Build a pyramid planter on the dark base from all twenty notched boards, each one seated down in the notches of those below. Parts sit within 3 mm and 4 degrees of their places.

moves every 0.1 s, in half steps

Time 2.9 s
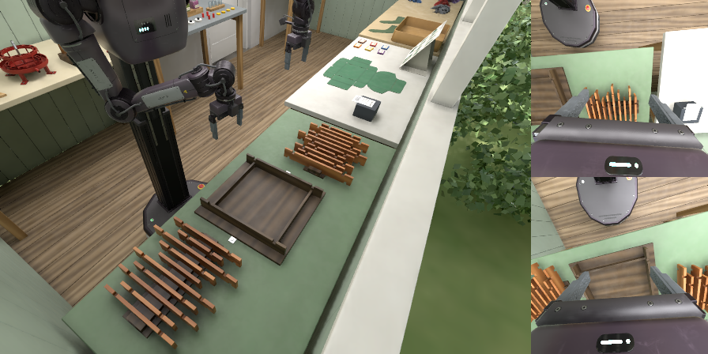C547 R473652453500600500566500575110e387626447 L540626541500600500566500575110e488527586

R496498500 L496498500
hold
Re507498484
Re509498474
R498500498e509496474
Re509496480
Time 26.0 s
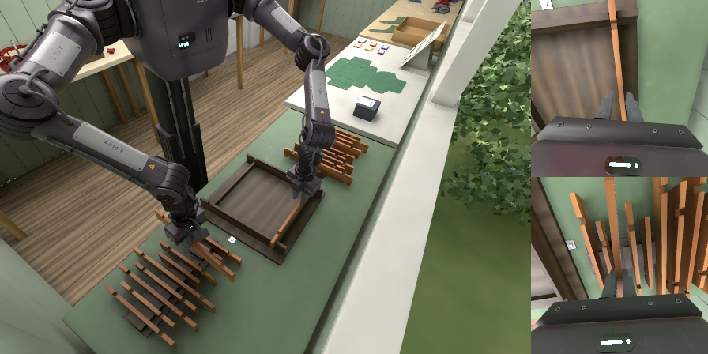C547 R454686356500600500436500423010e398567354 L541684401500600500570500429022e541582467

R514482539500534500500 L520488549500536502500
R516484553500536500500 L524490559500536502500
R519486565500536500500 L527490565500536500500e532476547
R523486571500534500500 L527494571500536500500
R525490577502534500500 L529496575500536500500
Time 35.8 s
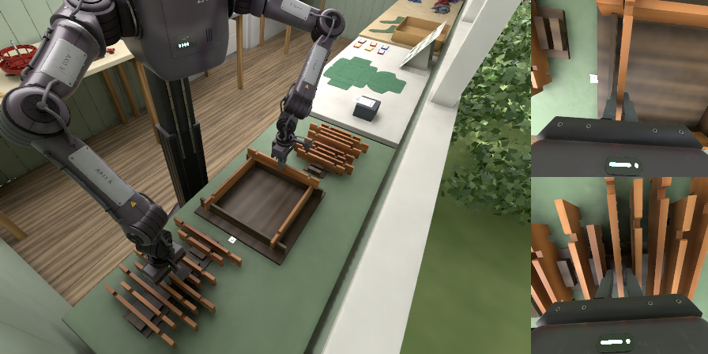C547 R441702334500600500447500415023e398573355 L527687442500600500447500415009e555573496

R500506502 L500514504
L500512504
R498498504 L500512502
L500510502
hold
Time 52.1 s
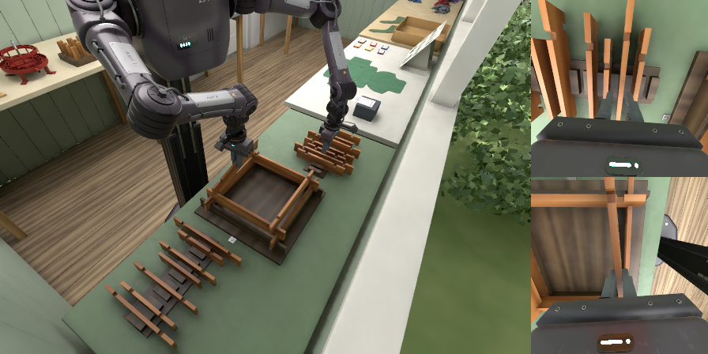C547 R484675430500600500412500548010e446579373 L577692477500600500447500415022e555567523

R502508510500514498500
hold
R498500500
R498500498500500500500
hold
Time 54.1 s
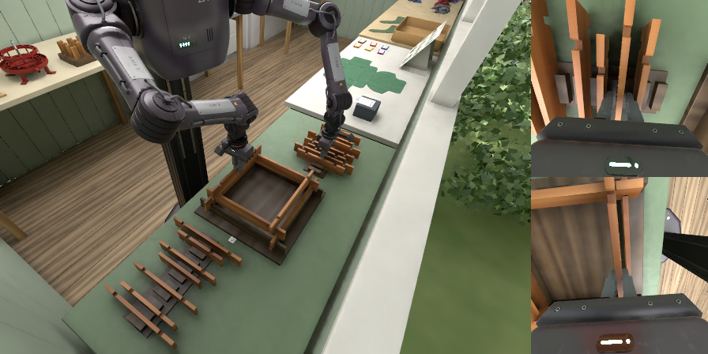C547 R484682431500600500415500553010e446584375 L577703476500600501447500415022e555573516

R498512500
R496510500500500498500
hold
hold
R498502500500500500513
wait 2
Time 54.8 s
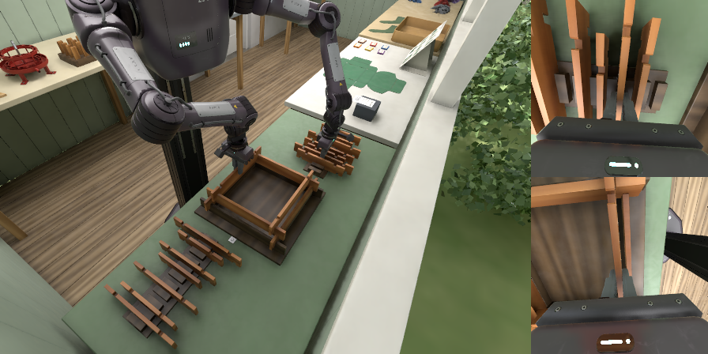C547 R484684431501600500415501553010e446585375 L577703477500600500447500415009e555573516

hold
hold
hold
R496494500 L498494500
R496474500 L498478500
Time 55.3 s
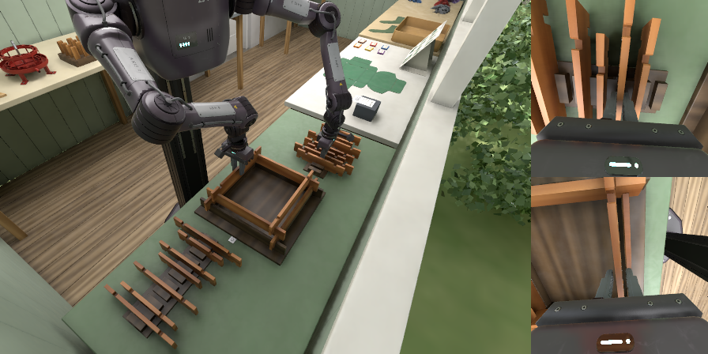C547 R484684431501600500415501553023e446585375 L577703477500600500447500415009e555573516

R498456500500498500500 L498458500
R496454494500488500500 L496434500
R492460488500478500500 L492416496
R487470481500470500500 L469418481
R487480469500464500500e491466478 L445432464
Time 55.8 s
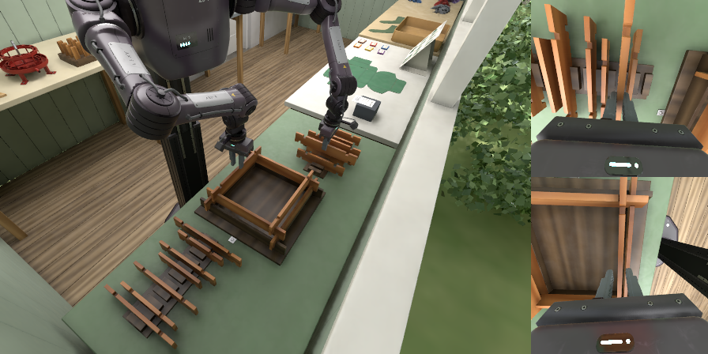C547 R483673429501600500408501540023e445578371 L574685475500600500447500415009e555564526

R482488457500462500500 L432446451
R482490449500462500500 L426456445
R478494443500464500500 L422462443e509494470
R476498439500464500500 L420466445e510494460
R473500435500464500500 L420470445e510498454
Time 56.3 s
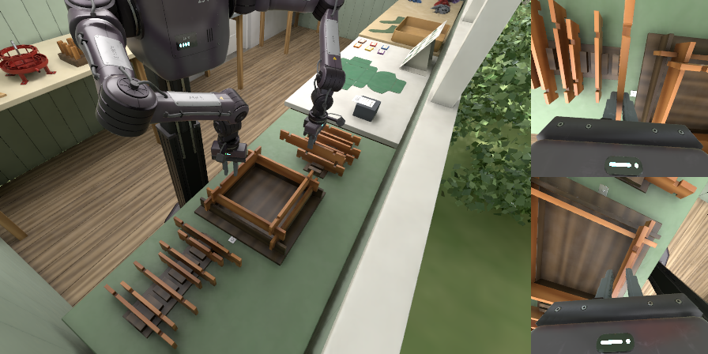C547 R478671414500600500400500505023e436570363 L554673460500600500447500415009e556561521

R473502431500464500500 L420472445e510500446
R473504427500462500500 L420476443
R471508427500462500500 L420480443
R471512425498464500500 L420486443
R473516427498464500500 L424494447
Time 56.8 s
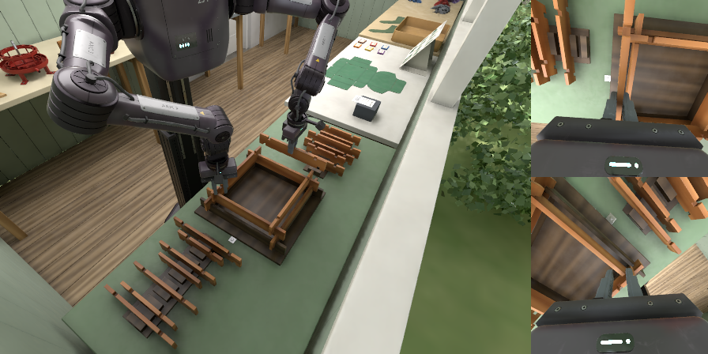C547 R471673394500600500405500470023e422564356 L532667444500600500447500415009e558563504

R473518431500462500500e461482488 L444506462500502500500
R475520433500462498500 L465516477
R478522439500464498500e464500493 L484512491498500502500
R480526443500464500500e470514497 L494504500
R480530451498462500500e472522499
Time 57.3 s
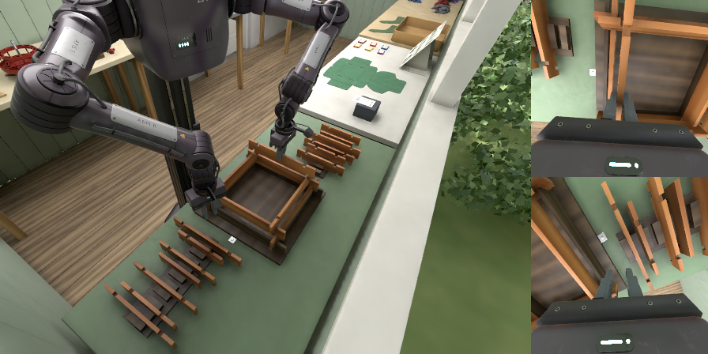C547 R465680376500600500421500439023e412562354 L524670438499600500447500415009e557566495

R482532459498462500500e480524501
R487534467500464500500
R491536474500466500500e502520504
R493534486500474500500e504528506
R498528496500484500500e506524506
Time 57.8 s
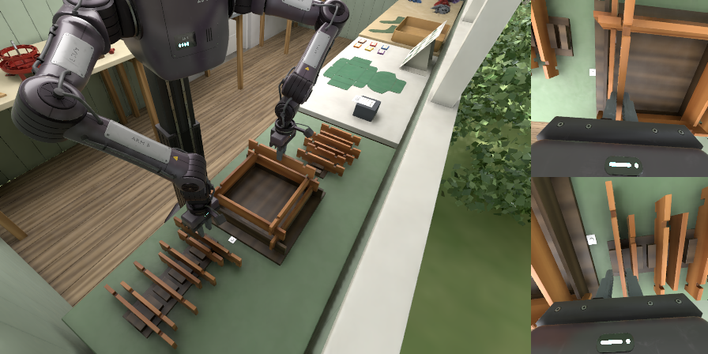C547 R461690367500600500444500417023e409568354 L524670438499600500447500415009e557566495

R498516500
hold
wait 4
L500498502
R498500500 L500500502
L500500502
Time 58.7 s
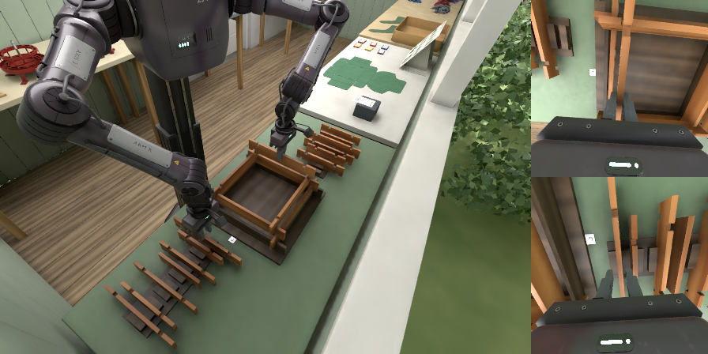C547 R461692367500600500446500416023e409570355 L524670438499600500447500415009e557566495

hold
hold
R498514502 L500504502
R498530502 L502508502
R500538502 L500514502
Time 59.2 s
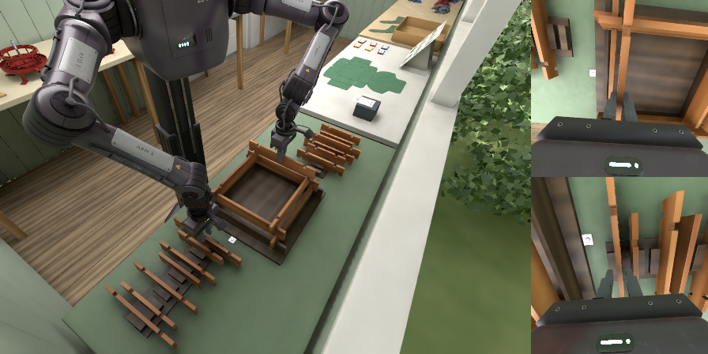C547 R461697367500600500446500416023e410572355 L524672438499600500447500415009e556566495

R500536500 L498518502
R498528502 L498516502
R498518502500498500478 L500514502
R498508502 L498514502
R498502502e498510502 L498514502
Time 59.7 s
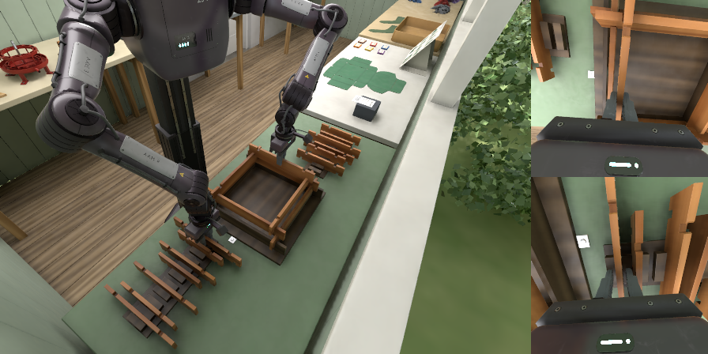C547 R461703367500600500447500415023e413576357 L524676438499600500447500415009e556569494

Re496508502 L498512502
L498508502
L498504502
L498502502
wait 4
L498502502500500500513
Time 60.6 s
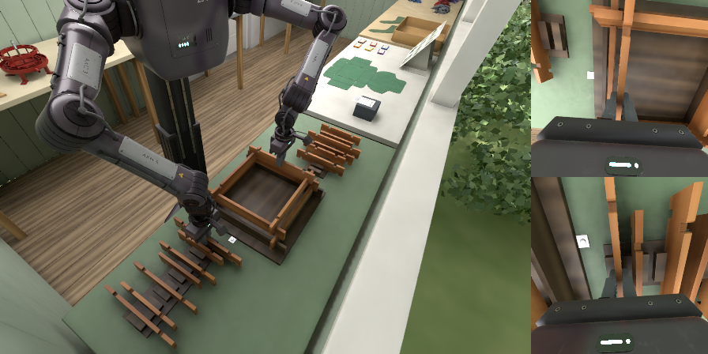C547 R461703367500600500447500415010e412577357 L524678438500600500447500415009e556570494

hold
hold
hold
hold
hold
R498486502 L498488502
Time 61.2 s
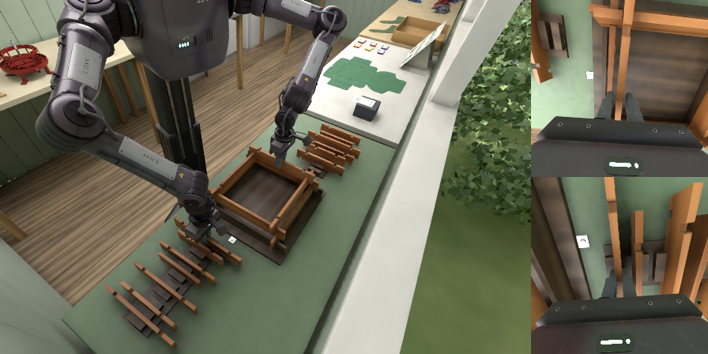C547 R461703367500600500447500415010e412577357 L524678438500600500447500415022e556570494

R498468502 L500468502
R500444502 L508452512
R500418502 L525446527
R510406512 L546458546
R529410529 L563482562e505472572
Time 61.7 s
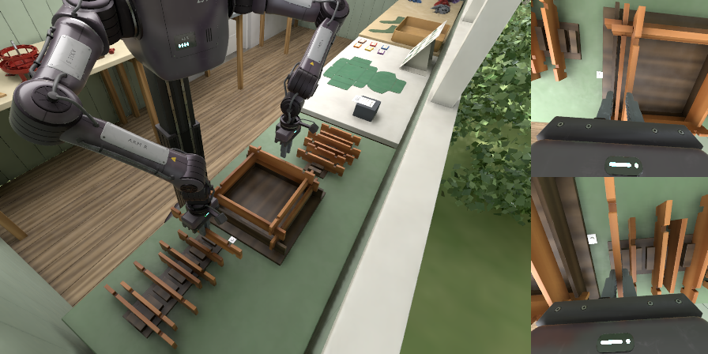C547 R462686367500600500447500415010e406568354 L530667443500600500447500415022e558564504

R550424542 L571502569
R564436551e558480504 L573510571
R570448557e570488509 L573514571
R574458559e577492515 L571516569
R574470559500502500500e583498523 L569518567
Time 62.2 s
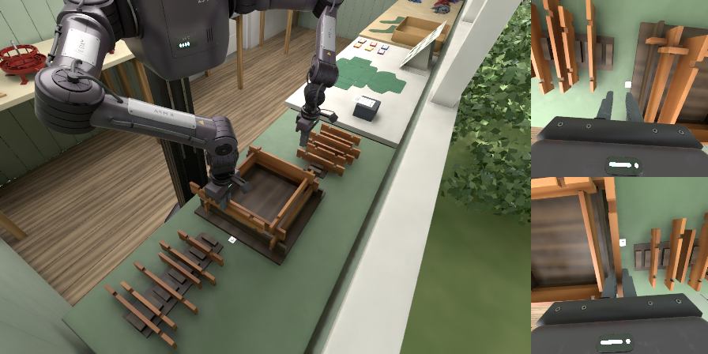C547 R480669381499600500447500415010e421563355 L550670462499600500447500415022e556560525

R574480559 L569520567
R560498552 L569522569
R539516534 L569522567
R521518517 L567524565
R504508506 L565526565
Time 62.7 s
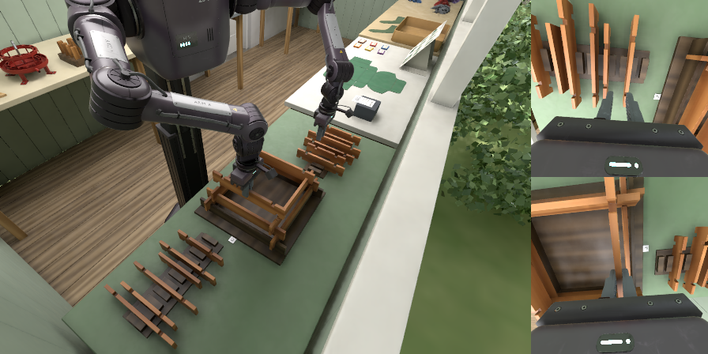C547 R495669392499600500446500416010e436566362 L570677481499600500447499415022e552560536

R496502500 L565528563
L565530563
L563534564e505508486
L560538560e509514476
L550536546500500498500e509518472
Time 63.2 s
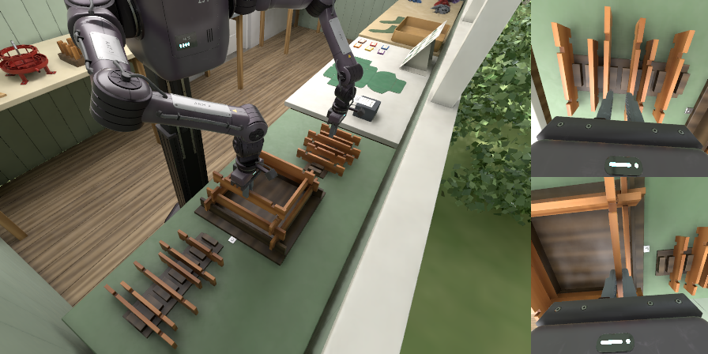C547 R495670392500600500446500416010e436567362 L589687499499600500447499415022e552562535

L529536529
L513526516
hold
L496498500
hold
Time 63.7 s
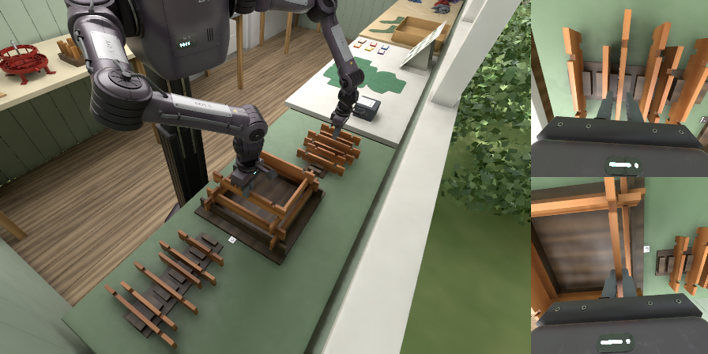C547 R495670392500600500446500416010e436566362 L593692503500600500447500415022e553565531

hold
hold
hold
R496498498 L496498498
hold
hold
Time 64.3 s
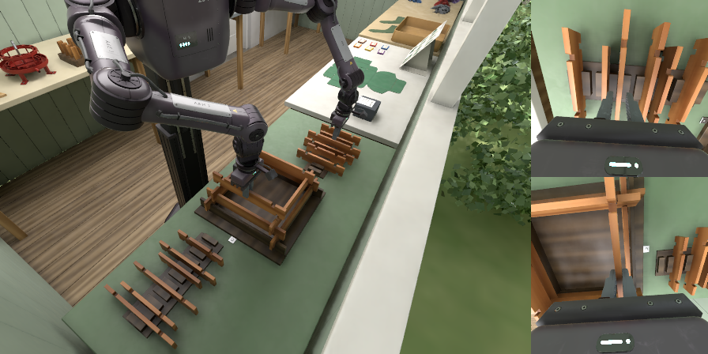C547 R495670392500600500446500416010e436566362 L593692503500600500447500415022e553565531

L496496500
hold
R498500500 L496500500
R498504500 L496514502
R496510498 L496526502
R496514498 L498534500
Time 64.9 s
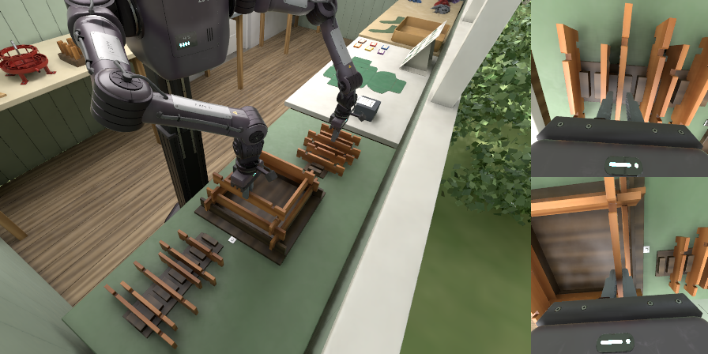C547 R494672392499600500446500416010e436567362 L593697503500600500447500415022e553567530

R496518500 L498536498
R496518500 L498528500
R496514500 L496516500500500498478
R498512500 L496506500
R498512500
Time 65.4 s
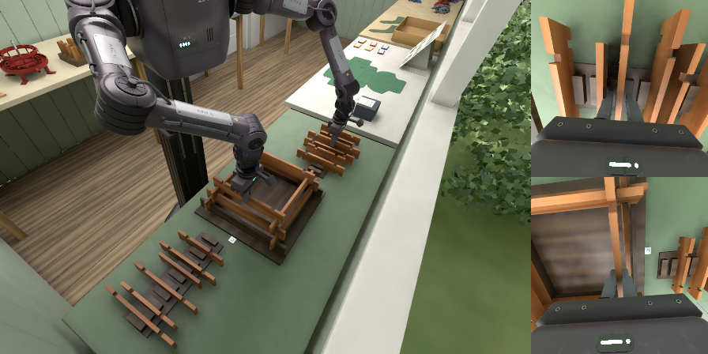C547 R494676392499600500446500416010e437569363 L593703503500600500447500415022e553572526

R498512500
R498510500
hold
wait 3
R496502500500500500513
hold
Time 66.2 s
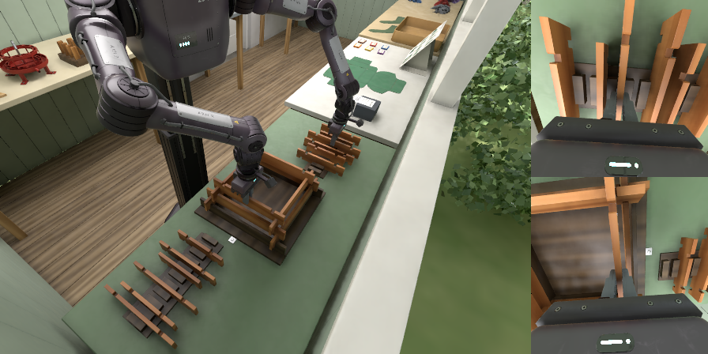C547 R495678392499600500446500416010e437571364 L593703503500600500447500415009e553572526

hold
hold
hold
hold
R496486500 L496486502
R496466500 L496466500
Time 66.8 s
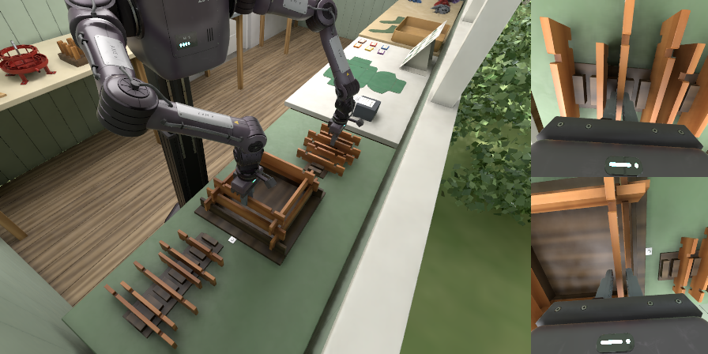C547 R494677392499600500446500416023e437570363 L593702503500600500447500415009e553571526

R488450488 L498440500
R471446469 L496416500500498500500
R452460448 L490410492500488500500
R439482430 L483424479500476502500
R433500421e431480475 L474440463500468502500
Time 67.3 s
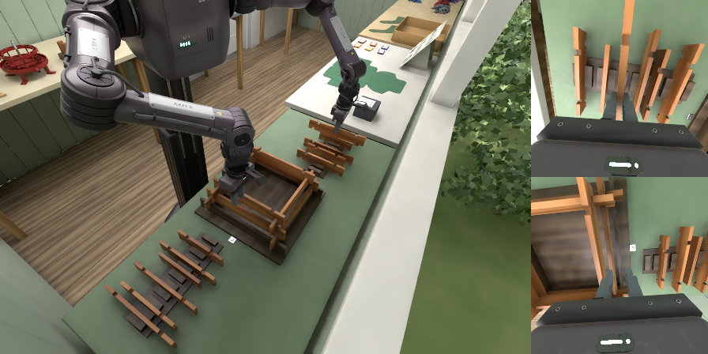C547 R486667381500600500446500416023e425563357 L592682501500600500455500411009e551561538

R433508419500498500500 L468448447502464500500
R435510421 L459452436502464500500
R433512423 L453456426500464500500
R431516423 L447460420500466500500e515490471
R433516423 L445466416500468500500
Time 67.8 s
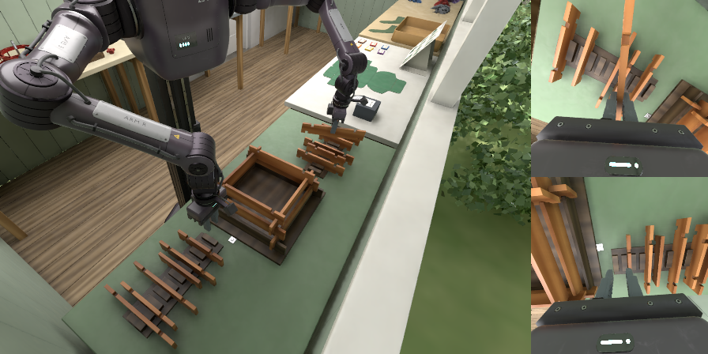C547 R467670359500600500447500415023e405560353 L580670482500600500487500401009e551558537

R433518421 L444470414500470500500
R433520423e456498502 L444474414500470500500
R433522425e468496501 L444478412500470500500
R435522425 L442480412500472500500
R437522422 L442482414500472500500
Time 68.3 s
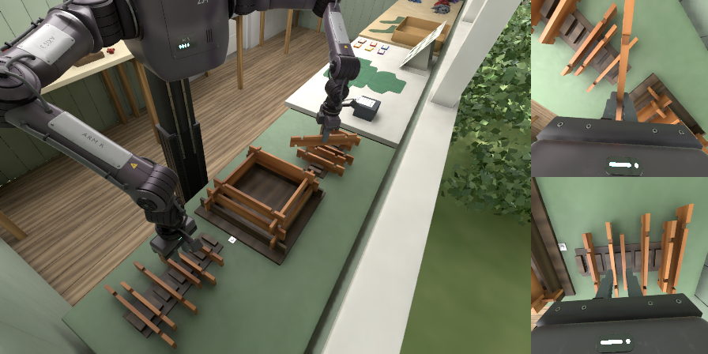C547 R449676337499600500447500415023e393560353 L565663458501600501516500401009e556559523

R435524425 L442484414498472502500e513504419
R435526425 L442488412498472502500
R435528427 L444488412500472500500
R437532428 L444492412500472500500
R441536432498500498500 L444492412500470500500
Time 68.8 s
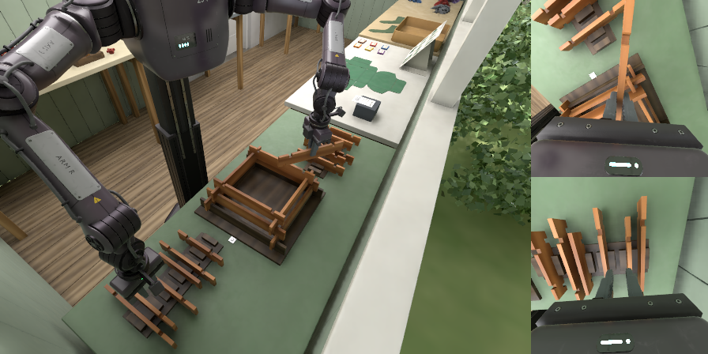C547 R431684316499600501447500415023e391563354 L550660433500600500541500409009e558562500

R454536446e518538505 L444496414500468500500
R469534467e522542505 L446498414498466500500
R485524485 L449502420498464500500
L453504430500464500500
R500498504 L462508442500464500500
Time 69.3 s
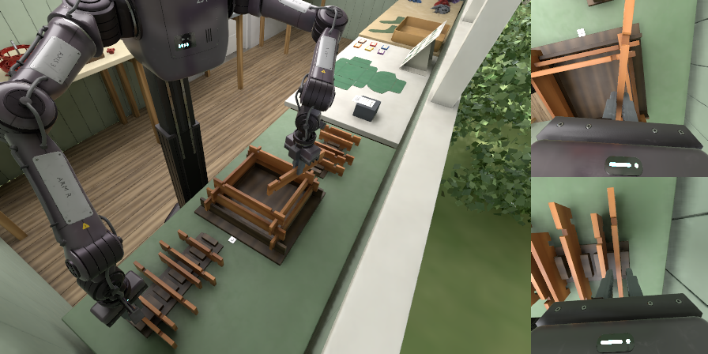C547 R424692307501600500447500415023e394571355 L535660409500600501569501427009e552567477

L470512455498466498500e472512445
L479512471498470498500
L489510484498478500500
L496508496500488500500
L500504502500494500500
